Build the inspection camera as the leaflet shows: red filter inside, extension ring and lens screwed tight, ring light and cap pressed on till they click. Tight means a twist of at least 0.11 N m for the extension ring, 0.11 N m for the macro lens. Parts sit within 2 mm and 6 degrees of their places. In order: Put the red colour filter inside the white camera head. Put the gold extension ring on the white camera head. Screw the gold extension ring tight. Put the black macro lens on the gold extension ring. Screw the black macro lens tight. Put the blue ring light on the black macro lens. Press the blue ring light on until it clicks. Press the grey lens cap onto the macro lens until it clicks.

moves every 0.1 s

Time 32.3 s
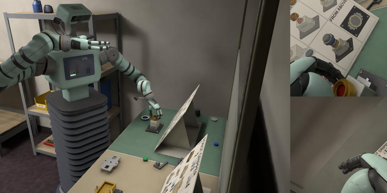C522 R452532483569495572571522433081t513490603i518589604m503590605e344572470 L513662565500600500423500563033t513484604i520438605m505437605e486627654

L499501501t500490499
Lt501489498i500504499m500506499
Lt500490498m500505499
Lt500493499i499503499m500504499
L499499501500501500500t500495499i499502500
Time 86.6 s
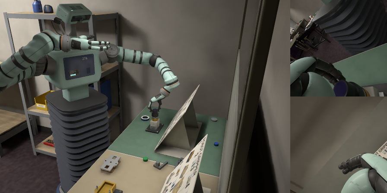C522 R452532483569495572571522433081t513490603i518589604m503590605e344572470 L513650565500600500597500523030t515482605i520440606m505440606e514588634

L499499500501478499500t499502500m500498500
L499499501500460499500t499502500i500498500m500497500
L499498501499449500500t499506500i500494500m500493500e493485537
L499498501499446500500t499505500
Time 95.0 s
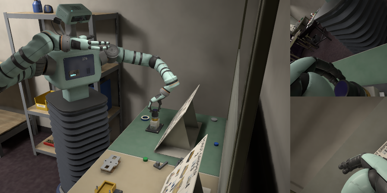C522 R452532483569495572571522433081t513490603i518589604m503590605e344572470 L513650565501600500595499532032t514483605i521439606m505438606e513591636

L499499501500460500500t499502500i499497500m500497500e496490529
L499498501500449500500t500506500i500494500m500494500
L499498501500446500500t500506500
L499498501499447499500i500496500
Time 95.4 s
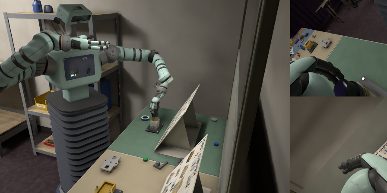C522 R452532483569495572571522433081t513490603i518589604m503590605e344572470 L513650565501600502548498588042t513488605i520433606m505433606e510584649

L498499501499452499500
L498498500499456500500
L497498499499458500500e496499509
L497498499498458500500e494519509
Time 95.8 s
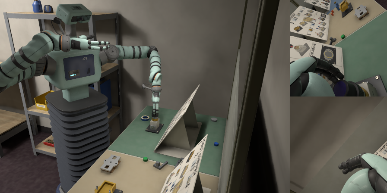C522 R452532483569495572571522433081t513490603i518589604m503590605e344572470 L513650565500600502483498599044t513489605i520432606m505432606e508579656

L499498500499456499500e494531506
L500498501499450499500t499500500
L500498501499446498500
L500498500500445498500
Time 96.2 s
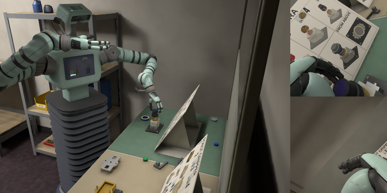C522 R452532483569495572571522433081t513490603i518589604m503590605e344572470 L513650566499600500420499560045t512489605i520432606m505432606e507593654

L500498499500447499500t500495500i500505500m500505500
L499498499500451499500t500489500i500510500m500511500
L499498499501462498500t500491500m500509500
L499498500501480498500t501491498i499504499m500504498
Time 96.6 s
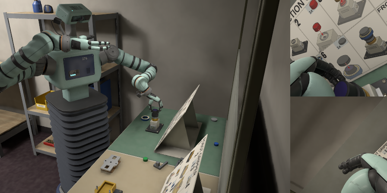C522 R452532483569495572571522433081t513490603i518589604m503590605e344572470 L513650565500600499400500501030t512483605i520440606m506440606e507606640

Lt502479494i499509497m499509496
Lt505466486i498516495m499516493
Lt505463483i498519494m499518492
Lt505463483i498520494m500519492
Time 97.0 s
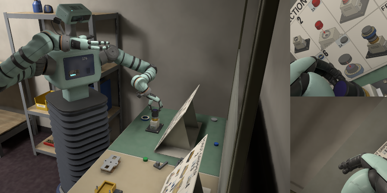C522 R452532483569495572571522433081t513490603i518589604m503590605e344572470 L513650565500600500400500499026t512479604i520441605m505441605e507607638

L500498500501501500500
L500498501501512500500
L500498501500527500500t505465484i497518494m498518493
L499498501500541500500t505467486i496516495m498517494
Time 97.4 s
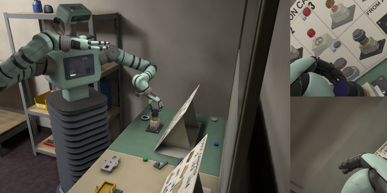C522 R452532483569495572571522433081t513490603i518589604m503590605e344572470 L513650565500600501403500526026t512480604i521442605m505441605e507605643

L499499501500550500500t504469487i496515495m499515494
L499499501499554500500t504471489i497515496m500514495
L499499501500556501500i498515496
L499499501500553501500
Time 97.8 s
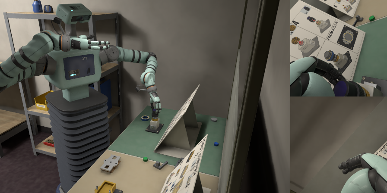C522 R452532483569495572571522433081t513490603i518589604m503590605e344572470 L513650565500600502452498588026t513480604i520441605m505441605e506590656

L499499501499548501500t503472490e505464501
L499499501499546501500
L500499501500545500500
L500499500500546500500
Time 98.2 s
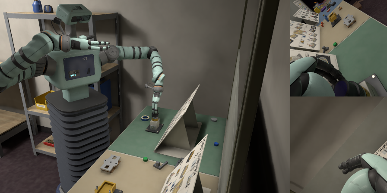C522 R452532483569495572571522433081t513490603i518589604m503590605e344572470 L513650565501600502519498598026t514480604i520441605m505441605e508580655

L499498500499549501500
L499498500499552502500t501473490i499514496m499513496
L499498500500548501500
L498498500500542500500
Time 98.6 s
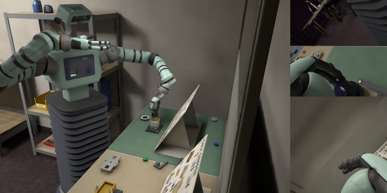C522 R452532483569496572571522433081t513490603i518589604m503590605e344572470 L513650565500600500579500561026t514480604i520441605m504441605e511588646

L498498500500534500500t500474491
L498498500501527500500m501512495
L498498501501516500500t498474491
Lt497475491i498513496m501510496
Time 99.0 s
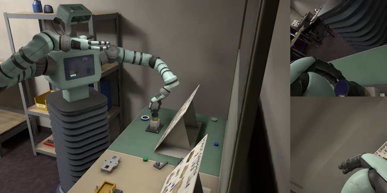C522 R452532483569495572571522433081t513490603i518589604m503590605e344572470 L513650565500600500595500533026t516480605i520441605m505442605e513591637

hold
hold
L498498501500504500500t497473490i499514496m500512496
L498498501500507500500t497471489i499515496m500513495
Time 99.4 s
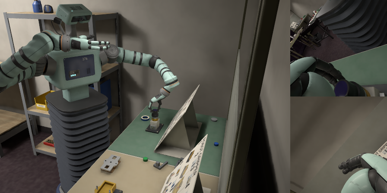C522 R452532483569495572571522433081t513490603i518589604m503590605e344572470 L513650565500600500596500529026t515480604i520441605m505442605e513591636

L499498501500505500500
hold
L498498501t496472489m500512495
hold
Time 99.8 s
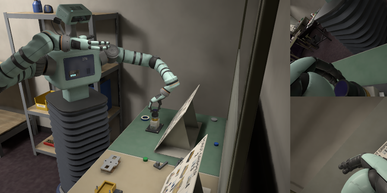C522 R452532483569495572571522433081t513490603i518589604m503590605e344572470 L513650565500600500596500527026t515480604i520441605m505442605e513591635

L498498501500504500500t495473490i498514496
L498498501500517500500
L498498501500527500500
L499498500500520499500
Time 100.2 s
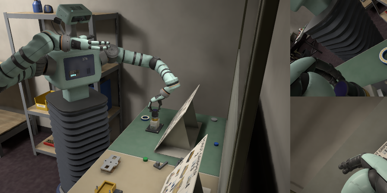C522 R452532483569495572571522433081t513490603i518589604m503590605e344572470 L513650565500600500600500502026t517480604i519441605m504442605e513592631

L499498500500509499500t493471488i499515495m501513495
L499498500500503500500t492470488
Lt491470488
Lt491470487
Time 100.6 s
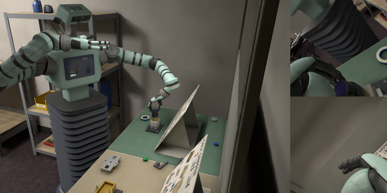C522 R452532483569495572571522433081t513490603i518589604m503590605e344572470 L513650565500600500600500499025t518479604i520442605m504442605e514592629

L499498500500504500500t490470487
L499498500500507500500
L499498500500506500500
hold
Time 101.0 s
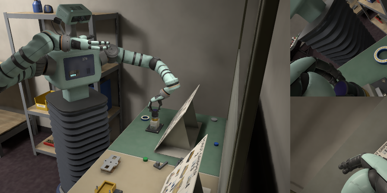C522 R452532483569495572571522433081t513490603i518589604m503590605e344572470 L513650565500600500600500494025t518479604i520442605m504441605e514592628

Lt488470487m501514494
hold
L498498499500503499500
L498498499500509499500t487471487m501514495
L499498499500515500500
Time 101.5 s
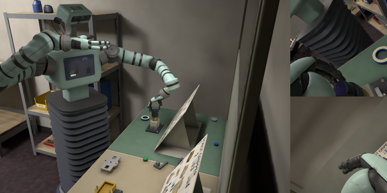C522 R452532483569496572571522433081t513490603i518589604m503590605e344572470 L513650566500600500599500489025t518479604i520442605m505441605e514592627

L499498499500512500500
Li499513496m500515494
hold
Lt488473488i499510497
